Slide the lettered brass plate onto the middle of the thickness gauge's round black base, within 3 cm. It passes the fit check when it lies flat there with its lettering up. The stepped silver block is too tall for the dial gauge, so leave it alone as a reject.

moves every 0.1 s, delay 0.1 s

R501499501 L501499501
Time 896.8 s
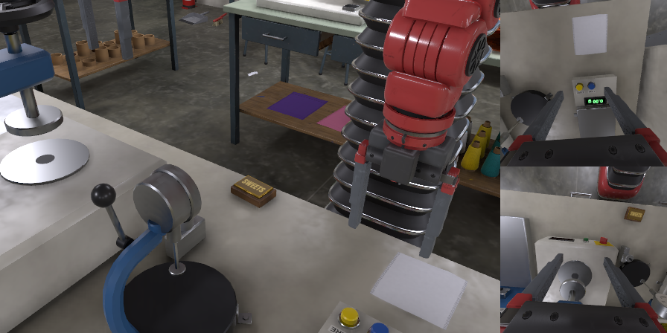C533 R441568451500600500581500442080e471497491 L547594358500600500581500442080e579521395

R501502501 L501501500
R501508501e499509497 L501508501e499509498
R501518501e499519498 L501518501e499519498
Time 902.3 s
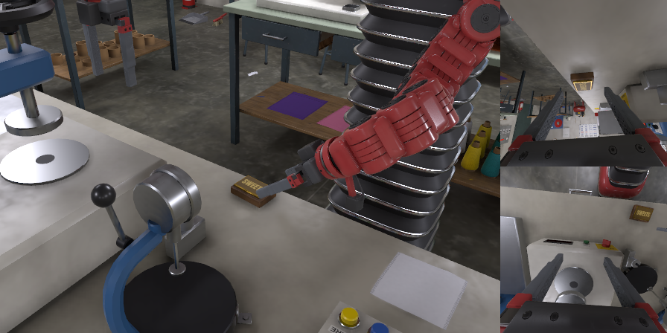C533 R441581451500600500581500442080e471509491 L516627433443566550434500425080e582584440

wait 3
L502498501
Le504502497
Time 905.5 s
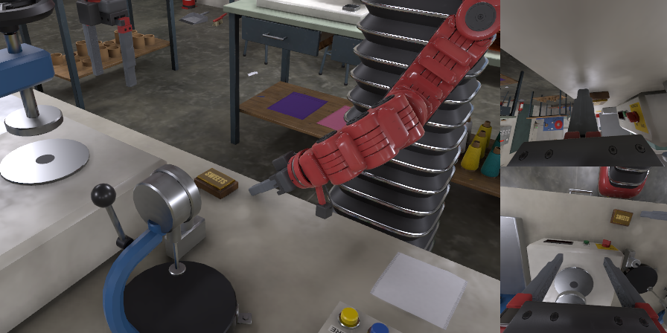C533 R441581451500600500581500442080e471509491 L506638443443565550434500425000e579588444

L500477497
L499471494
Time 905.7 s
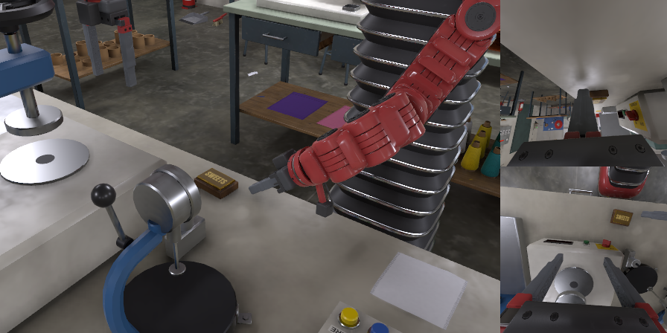C533 R441581451500600500581500442080e471509491 L506636442443565550434500425000e579588444

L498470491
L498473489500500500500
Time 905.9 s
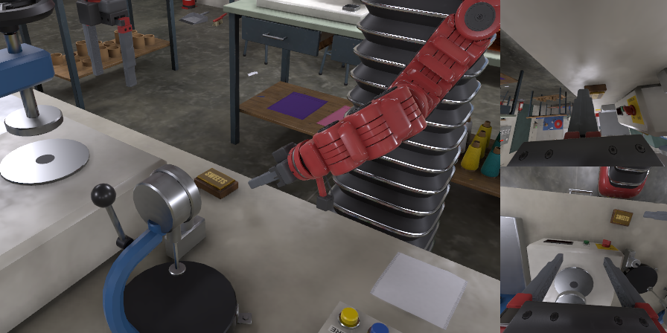C533 R441581451500600500581500442080e471509491 L506632441443565550434500425000e578587444

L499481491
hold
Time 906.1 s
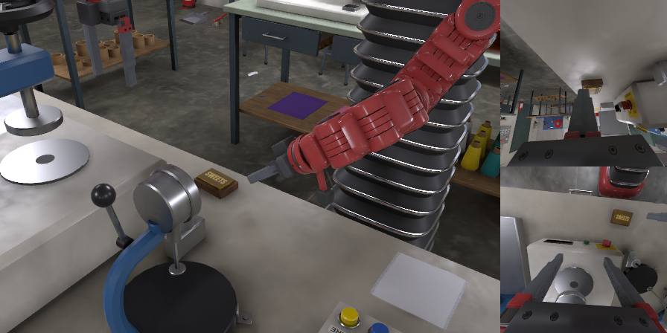C533 R441581451500600500581500442080e471509491 L505628440443566550434500425000e577585443

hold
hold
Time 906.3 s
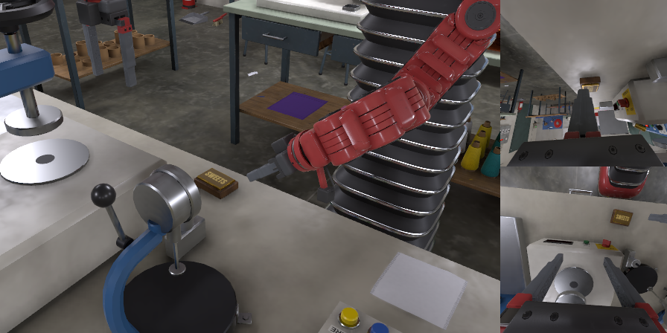C533 R441581451500600500581500442080e471509491 L505627439443566550434500425000e577584442

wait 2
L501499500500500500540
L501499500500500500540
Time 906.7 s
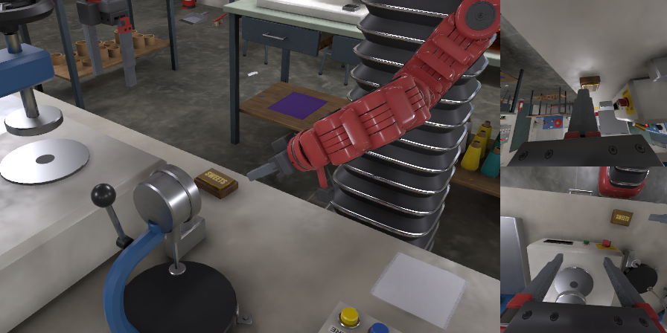C533 R441581451500600500581500442080e471509491 L505626439443565550434500425000e577584442

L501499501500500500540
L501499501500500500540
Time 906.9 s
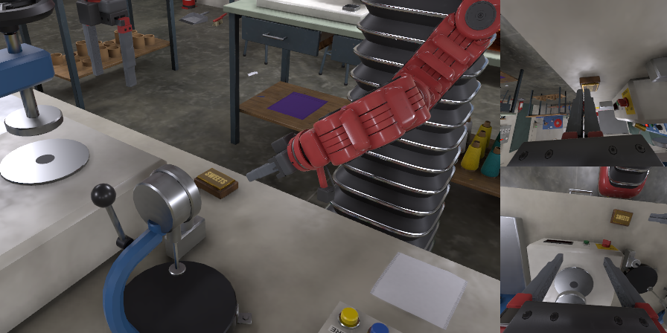C533 R441581451500600500581500442080e471509491 L505626439443566550434500425009e577583442

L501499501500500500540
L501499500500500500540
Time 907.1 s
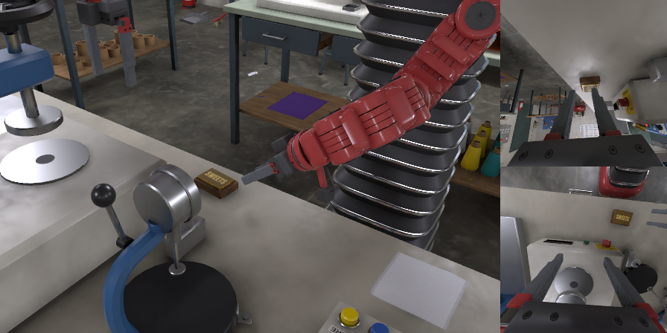C533 R441581451500600500581500442080e471509491 L505626439443566550434500425038e577583442

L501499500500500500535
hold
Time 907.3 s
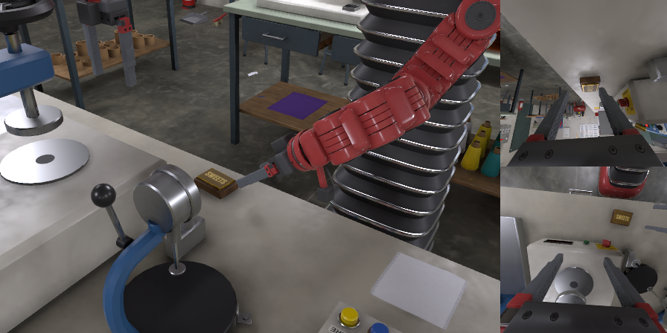C533 R441581451500600500581500442080e471509491 L505626439443566550434500425067e577583442

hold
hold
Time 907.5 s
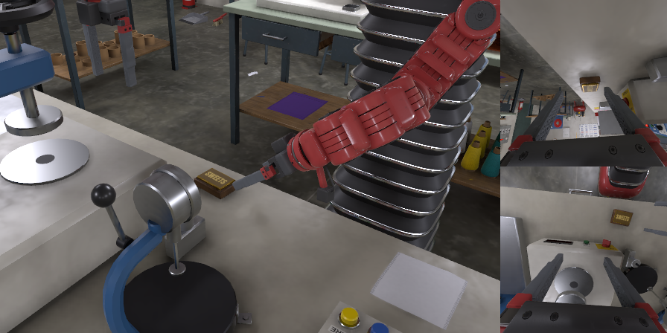C533 R441581451500600500581500442080e471509491 L505626439443566550434500425080e577583442

L500499500
L495501501
L489504501
L480509505
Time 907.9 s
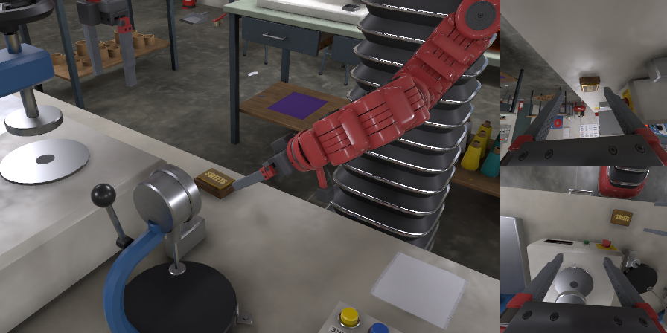C533 R441581451500600500581500442080e471509491 L505626439443566550434500425080e576583442

L474513509
L470516514499501501500
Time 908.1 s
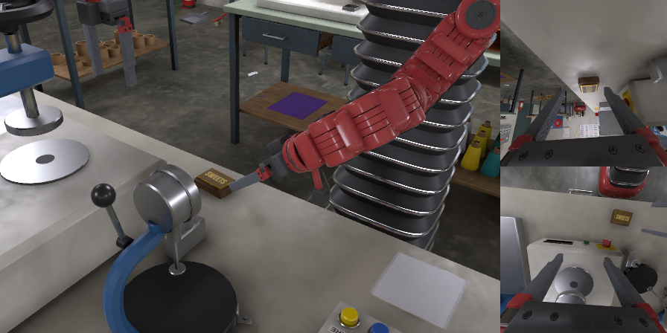C533 R441581451500600500581500442080e471509491 L503628439444566550434501425080e575583441

L470518520
L471518522
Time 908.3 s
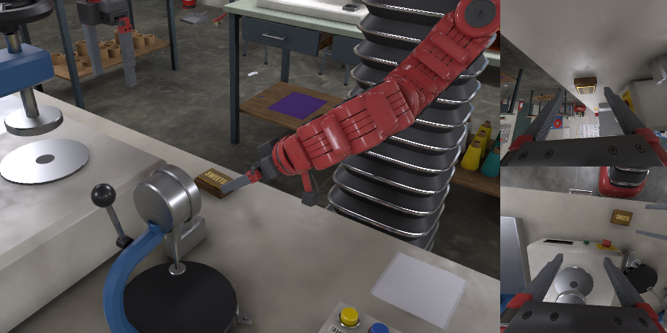C533 R441581451500600500581500442080e471509491 L498630441444566551434501425080e573583440

L473518523
L477515519
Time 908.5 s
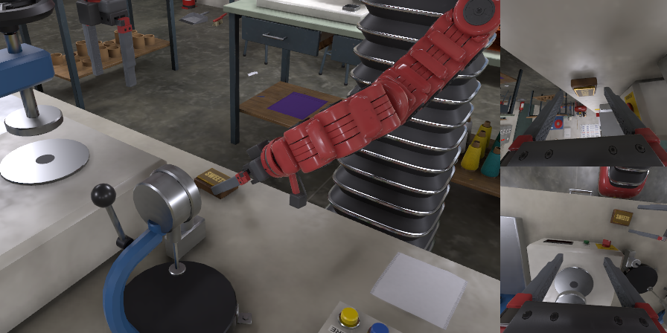C533 R441581451500600500581500442080e471509491 L493633444444565551433500426080e570583441

L483512517500499500500
L489507511
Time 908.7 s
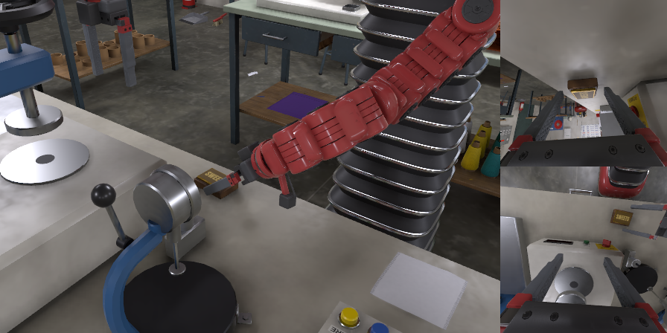C533 R441581451500600500581500442080e471509491 L489636447444565551433500426080e568583441

hold
hold
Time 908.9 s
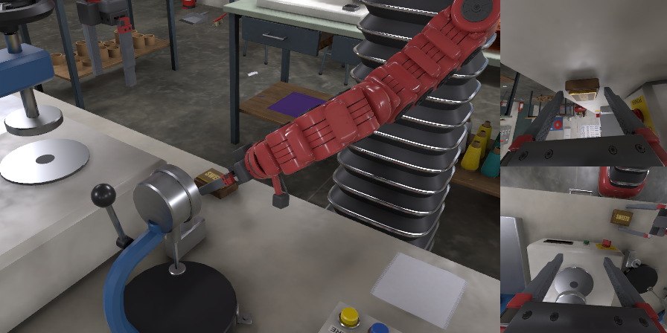C533 R441581451500600500581500442080e471509491 L487637449444565551433500426080e566583442

L501499501500500500460
L501499501500500500460
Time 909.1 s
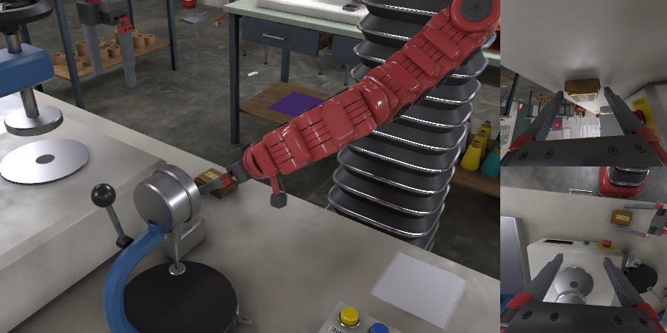C533 R441581451500600500581500442080e471509491 L486638450444566550433500425080e566583442

L501499500500500500460
L501499500500500500460
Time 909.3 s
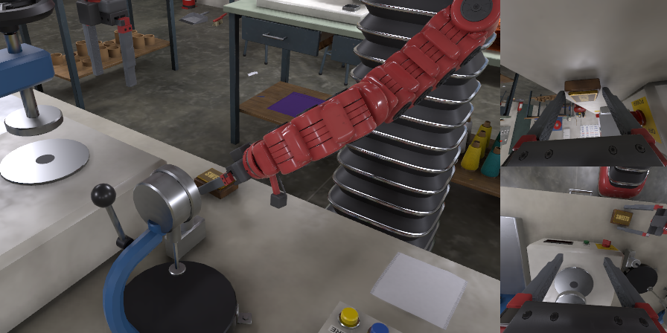C533 R441581451500600500581500442080e471509491 L486638450444566551433500425066e566583442

L501499500500500500460
L501499500500500500490
